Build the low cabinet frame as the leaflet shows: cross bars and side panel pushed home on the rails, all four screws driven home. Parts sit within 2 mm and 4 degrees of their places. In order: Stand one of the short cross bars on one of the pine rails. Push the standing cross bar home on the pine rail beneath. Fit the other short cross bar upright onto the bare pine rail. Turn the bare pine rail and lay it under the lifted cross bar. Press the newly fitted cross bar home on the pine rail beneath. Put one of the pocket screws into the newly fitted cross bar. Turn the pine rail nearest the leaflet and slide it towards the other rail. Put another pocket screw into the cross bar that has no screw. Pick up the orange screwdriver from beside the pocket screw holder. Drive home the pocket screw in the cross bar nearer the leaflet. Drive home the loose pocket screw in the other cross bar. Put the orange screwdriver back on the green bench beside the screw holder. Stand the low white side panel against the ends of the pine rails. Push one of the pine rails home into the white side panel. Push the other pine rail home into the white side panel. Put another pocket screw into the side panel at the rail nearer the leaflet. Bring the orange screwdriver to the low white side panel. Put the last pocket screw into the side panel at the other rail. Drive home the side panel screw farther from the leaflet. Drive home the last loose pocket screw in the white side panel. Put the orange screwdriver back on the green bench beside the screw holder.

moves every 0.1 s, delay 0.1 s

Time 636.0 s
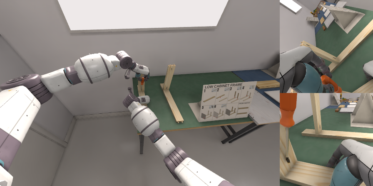C546 R506677400493583555599501512034t521520653i521594654m509556579e547649273 L503624410498593537402506481010t527456652i535421655m509431652e385572324 E502546

L499504505
hold
hold
hold
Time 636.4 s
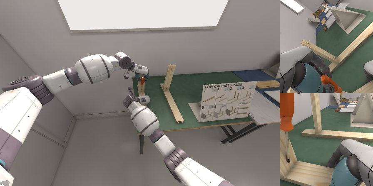C546 R506677400493583555599501512034t521520653i521594654m509556579e547649273 L503626412501594535402508481010t527456652i535421655m509431652e386574323 E502546

L500500501
hold
L500502502
L499504502
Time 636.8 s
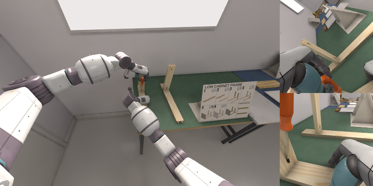C546 R506677400493583555599501512034t521520653i521594654m509556579e547649273 L503626412501594535402508481010t527456652i535421655m509431652e386574323 E502546

L499506502
L500506502500501500500
L500505502500505501500
L500506502499509503500
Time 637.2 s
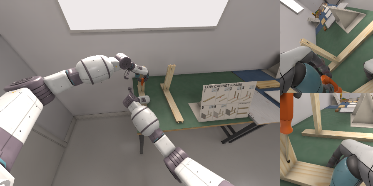C546 R506677400493583555599501512034t521520653i521594654m509556579e547649273 L503628413501593535402508482010t527456652i535421655m509431652e386575324 E502546

L500506502499516506500
L500506503499523509500
L500506504498530511500
L501505504498535513500
